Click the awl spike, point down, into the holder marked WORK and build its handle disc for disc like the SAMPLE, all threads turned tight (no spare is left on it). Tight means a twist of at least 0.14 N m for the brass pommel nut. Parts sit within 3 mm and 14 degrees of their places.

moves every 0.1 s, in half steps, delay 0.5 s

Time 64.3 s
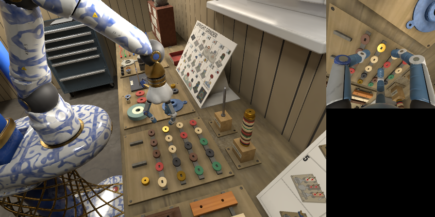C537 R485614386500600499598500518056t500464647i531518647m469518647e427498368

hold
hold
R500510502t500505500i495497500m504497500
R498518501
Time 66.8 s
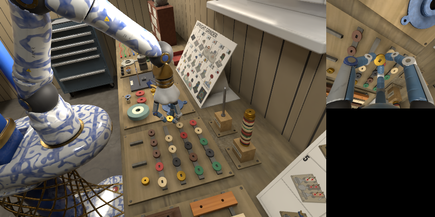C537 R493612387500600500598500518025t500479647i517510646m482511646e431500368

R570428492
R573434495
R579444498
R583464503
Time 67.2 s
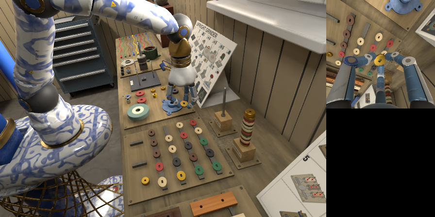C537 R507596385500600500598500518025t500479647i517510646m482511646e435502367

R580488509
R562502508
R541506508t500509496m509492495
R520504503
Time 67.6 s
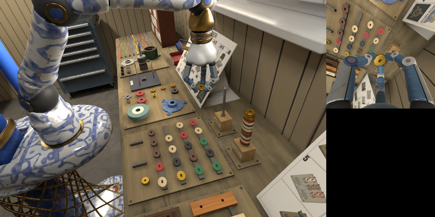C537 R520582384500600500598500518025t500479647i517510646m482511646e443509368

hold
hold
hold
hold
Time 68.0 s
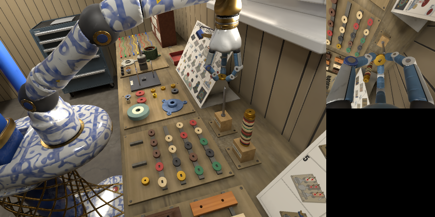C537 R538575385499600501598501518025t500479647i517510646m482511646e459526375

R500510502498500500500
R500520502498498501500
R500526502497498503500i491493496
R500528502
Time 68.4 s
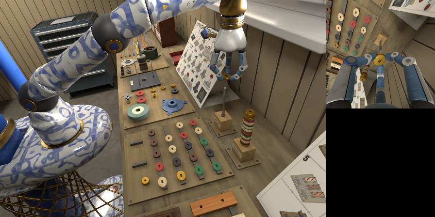C537 R541576385500600500598500518025t500479647i517510646m482510646e462531378

R498524500498498501500
R498518500
R500514502500500500500
R500510500
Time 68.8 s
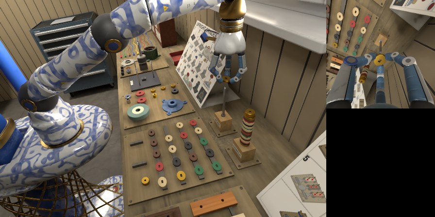C537 R541579385499600499598501519025t500479647i517510646m482510646e462530377

R500506500
R500504500
R500504500
hold
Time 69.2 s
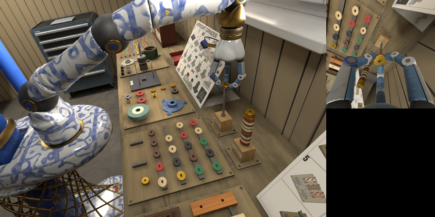C537 R541584385498600497598503520025t500479647i517510646m482510646e462531377

hold
R500498500
hold
hold
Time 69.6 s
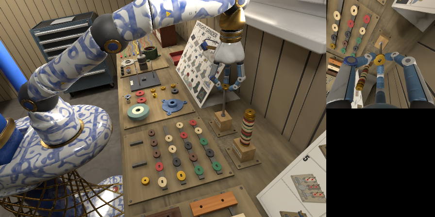C537 R541586385498600498598503519025t500479647i517510646m482510646e462531377

R500510500
R500526500
R500542500
R500556500
R500570498
R500574498
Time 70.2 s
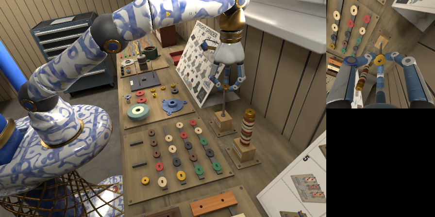C537 R541586385498600498598502519025t500479647i517510646m482510646e462530376

R498560500e506512485
R498540500
R500518498
R500506500
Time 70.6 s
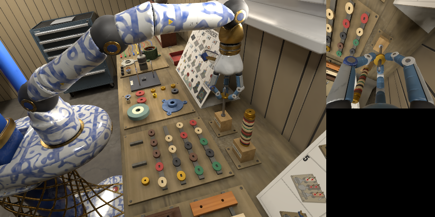C537 R541597385498600498598503520025t500479647i517510646m482510646e462531375

hold
hold
hold
hold
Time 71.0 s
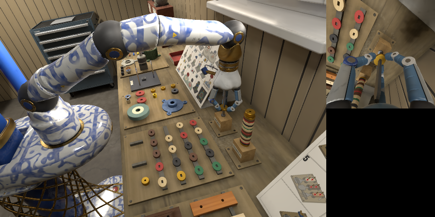C537 R541608385498600498598503519025t500479647i517510646m482510646e463534373

R500500498t500505498i496496498m504496498
Rt500501500i499500500m501500500
R498488500t500499500i501501500m499501500
R492476498t500498500i501501500m498501500
R477478494t500498500i502501500m498501500
R457488490t500497499i502500499m498501499
R446500477t500492500i506502499m493503500
R447510465t500488500i510505499m489506500
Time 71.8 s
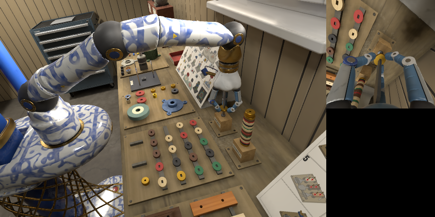C537 R541609385498600498598503520026t500478647i518510647m482510646e463534372

R459524447502502500500
R471538431502502499500
R479546423
R482548422
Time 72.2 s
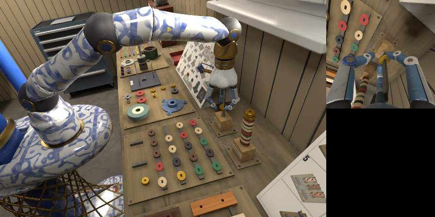C537 R536605384498600497598502520032t500476647i522513647m480512647e459527370

R483544426502502499500
R485538435
R489528452e493512468
R493520470
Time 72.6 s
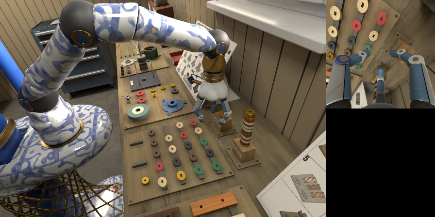C537 R527610373499600498598501519054t500465647i530517646m470517647e452520362

R495510485
hold
R500498500
hold
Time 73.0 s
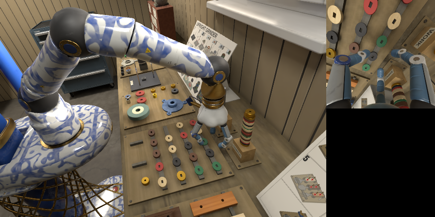C537 R523620357500600500598500518056t500464647i531518646m469518647e450522354

hold
hold
R500508500t500506500i496498500m505498500
R500518498
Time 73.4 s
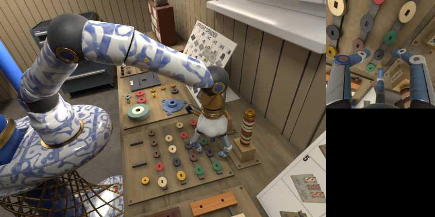C537 R522623353500600500598500518056t500464647i531518646m469518647e450523351

R500522498500498500500t500506500i496498500
R500518500t500506500i496498500m504497500
R500512500t500506500i496498500m504497500
R500508500t500506500i496498500m504497500
Rt500506500i496498500m505498500
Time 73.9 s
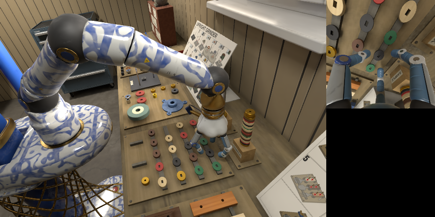C537 R522623353500600499598500518055t500465647i531518646m469517647e450524351

Rt500506500i496498500m505498500
Rt500506500i496498500m505498500
Rt500506500i496498500m504497500
Rt500501500i496497500m504497500
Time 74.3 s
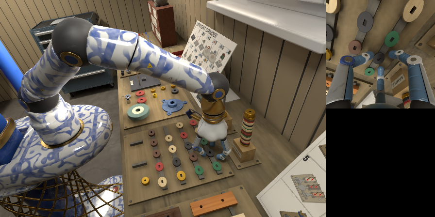C537 R522628353500600499598500519040t500474647i525515646m475514647e451525350

R500496500t500503499i498499499m502498499
R500484500t500506497i494496497m507496497
R501466504t500510495i490494495m511494494
R503444515t500510495i489494495m512494494
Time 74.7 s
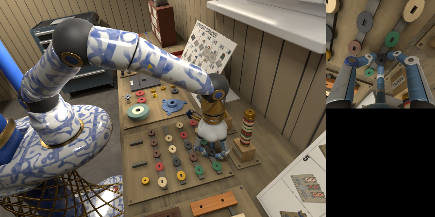C537 R522628353500600499598500519029t500481647i521513647m480512647e451526350

R504428526
R506422543m510493495
R507422555i490493495
R510424562
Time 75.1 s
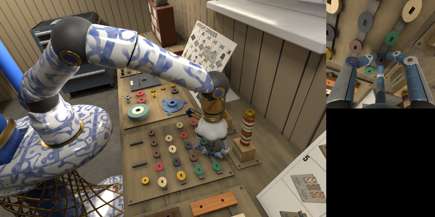C537 R522625353500600499598500519026t500482647i520512646m481511647e451525350

R510422562
R510424562
R512424562502502500500
R519434558
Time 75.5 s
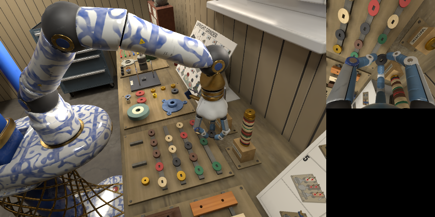C537 R523610360500600499598500519025t500483646i520512646m482511646e448519355

R531444551
R549466538
R561488527
R554502517
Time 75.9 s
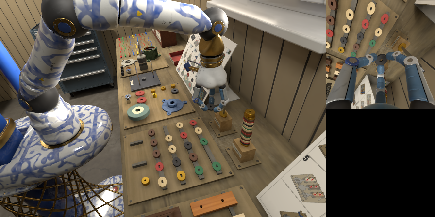C537 R525593374500600500598500519025t500482646i520512646m482511646e447514362

R537506507
R520502503
R506502499
hold
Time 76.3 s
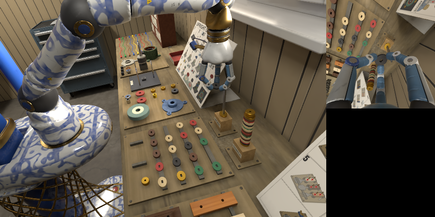C537 R534582384500600500598500518025t500482646i520512646m482511646e452517370

hold
R499504498498490500500
R497506497498484500500
R499508498498488500500
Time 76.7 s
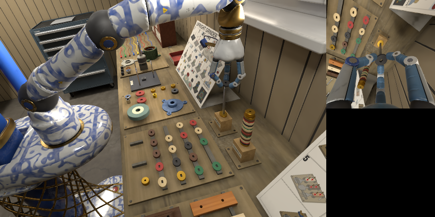C537 R541583386500600501598500518025t500482646i520512646m482511646e460528375

R498508500
R500508500
R500506500
hold
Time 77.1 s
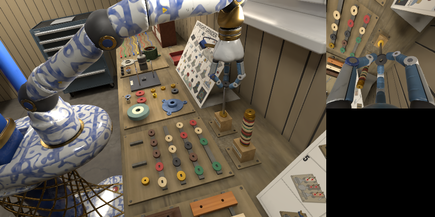C537 R540584385500600500597500523025t500482646i520512646m482511646e460527375

hold
hold
R500510500
R500526500e499504487
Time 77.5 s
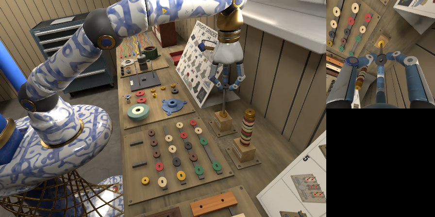C537 R540585385500600499597500526025t500482646i520512646m482511646e459527374

R500544500
R500556498
R500568500
R500574500
R500562500
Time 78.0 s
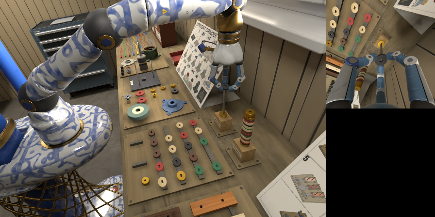C537 R540586385500600499597500526025t500482646i520512646m482511646e460527374

R498540500t500508497i491493496m511494495
R498520500
R500506500
hold
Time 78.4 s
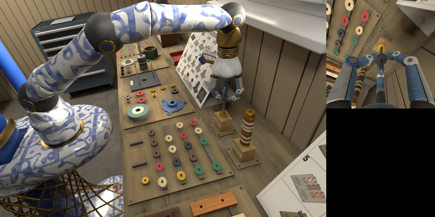C537 R540598385500600499597500526025t500482646i520512646m482511646e460529372

hold
hold
R500500500t500507497i493495497m508495496
Rt500502499i497498499m503498499
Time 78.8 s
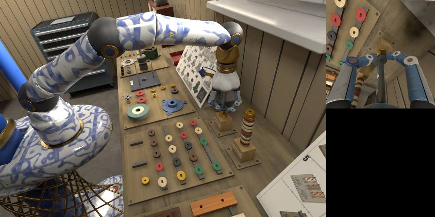C537 R540608385500600499597500526025t500482647i520511646m482511646e461531371

R498488500t500499500i501500500m499500500
R492478498t500499500i501501500m499501500
R477480494t500498500i502501500m498501500
R459488490t500497500
R441502490502502500500t500492500i504502499m497501499
R434516499502504500500t500487500i509505500m492504499
R437538516500506500500t500486500i510506500m490505500
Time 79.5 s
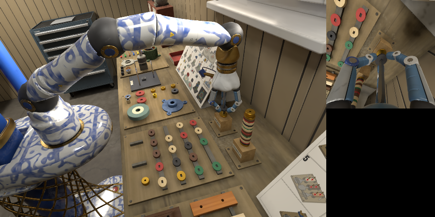C537 R540608385500600499597500526027t500481647i521512646m481511647e461531371

R444554530500508502500i507504500e484482498
R450558536501508502500i502501500m496502500
R456554531501506502500t500499500
R466540523500504500500
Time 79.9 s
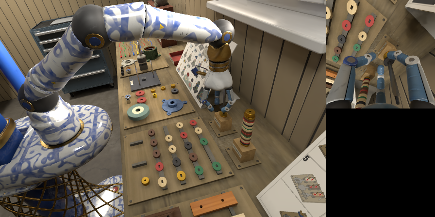C537 R532606383501600499597499525034t500478647i523513646m479513647e455522367

R478524515500504500500
R490510508
hold
hold
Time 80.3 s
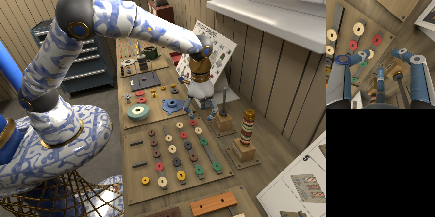C537 R520616389501600499598500520056t500464647i532518646m469518647e450516367

R500500500
hold
hold
hold
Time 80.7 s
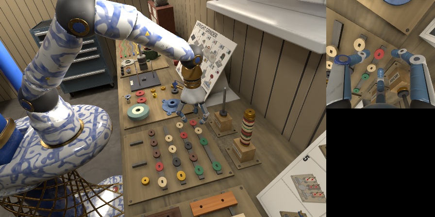C537 R514623392500600499598500518056t500464647i532518646m469518647e450516368

R502510500500496500500
R504522501500492500500
R504526501
R502524500500498500500
hold
R500504500
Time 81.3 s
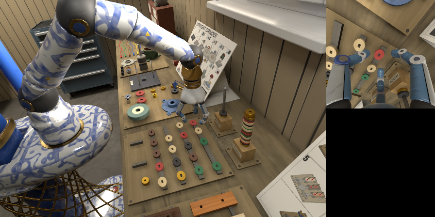C537 R514623392500600500598500518056t500464647i532518646m469518647e450516368

hold
hold
Rt500503500i498499500m502499500
Rt500506500i496498500m504497500
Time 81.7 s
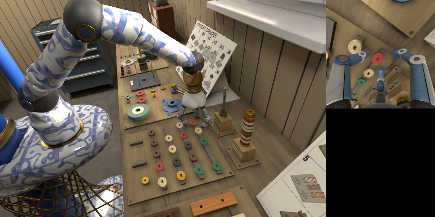C537 R515628393500600500598500521056t500464647i532518646m469518647e453519368

hold
Rt500506500i496498500m504498500
Rt500505500i496498500m504498500
Rt500505500i496498500m504498500
Rt500505500i496498500m504498500
Rt500505500i496498500m504498500
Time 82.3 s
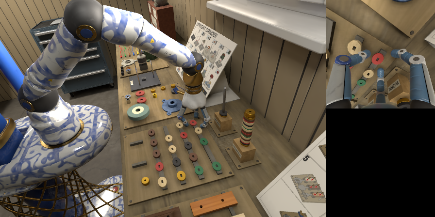C537 R515629393500600500598500521052t500467647i530517646m470517647e453519368

Rt500505500i496498500m504498500
Rt500505500i496498500m504498500
Rt500505500i496498500m504497500
Rt500505500i496498500m504497500
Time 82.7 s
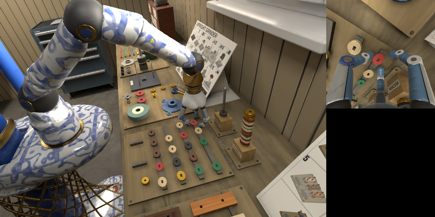C537 R515629393500600500598500521041t500473647i526515646m475515647e453519368

Rt500500499i496498500m500499500
Rt500504498i497498499m504498498
R500500500t500507496i493496496m508496496
Rt500511495i490494494m512493494
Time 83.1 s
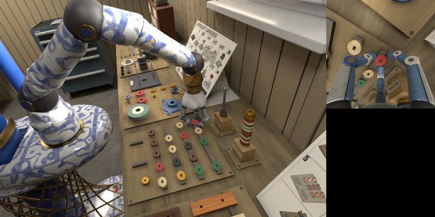C537 R515629393500600500598500521031t500479647i521513646m479512647e453519368

Rt500510496
Ri491494496
R500496500
R500482500i492494496
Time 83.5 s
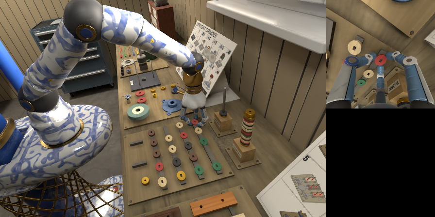C537 R515628393500600500598500521028t500480647i519512647m480511647e453519368

R502462499
R508438494
R515420489
R523408483
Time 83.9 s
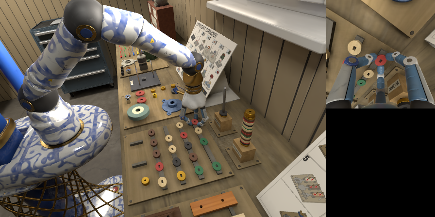C537 R515628393500600500598500521025t500481646i518511645m482511646e453519368

R528406476500502500500
R531404474502504500500e492494492
R532406477e499500494
R538412478500502502500e510510502
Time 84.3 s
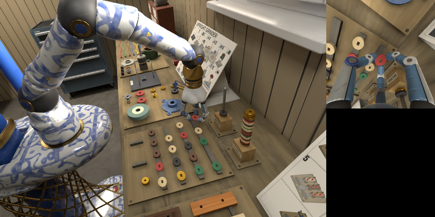C537 R516620392500600500598500521025t500481646i518511646m482511646e450516368

R547424484e524522510
R561452494498502500500i492493496m509493496e545544519
R569478502
R558498508
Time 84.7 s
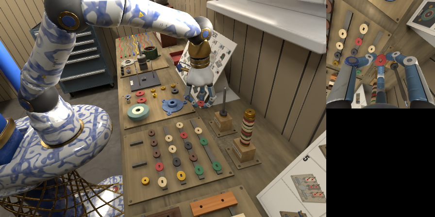C537 R521600388501600500598499520025t500481646i518511646m482511646e446512367

R541504508
R521504505
hold
hold
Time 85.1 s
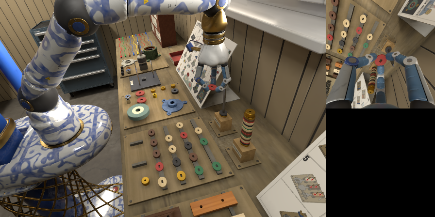C537 R531583384500600500598500519025t500481646i518511646m482511646e451517369

hold
R500504498500502502500
R499508498497504503500m509492495
R498512500497502503500
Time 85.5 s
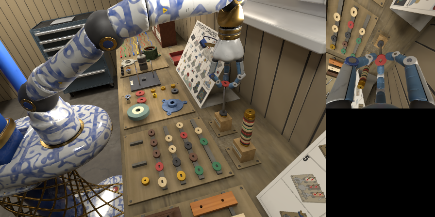C537 R540583386500600500598500518025t500481647i519511646m482511646e460528374

R500510500
R500506500
R500506500
hold
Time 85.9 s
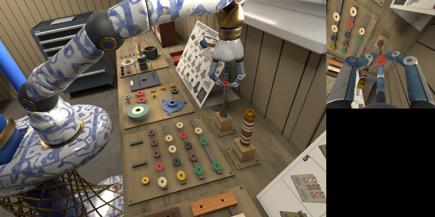C537 R540583385500600500598500518025t500481647i519511646m482511646e460528375

hold
hold
R500510500
R500524500
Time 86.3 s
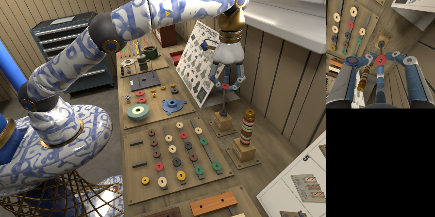C537 R540586385498600498599502517025t500481647i519511646m482511646e461529375

R500542500
R500556500
R500568500
R498572500
